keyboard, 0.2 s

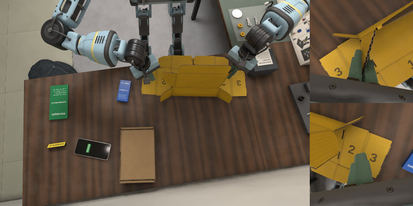R -5 877 357, 29 95 -9, -85 21 -47, 0. L 337 860 365, -23 92 -32, -71 7 70, 2. Base. Camera 1008, 1 96 26, 100 -1 0

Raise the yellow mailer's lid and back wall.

R> d1 f6 w47 k3 e4 j1 L> a1 r5 s15 i6 x2
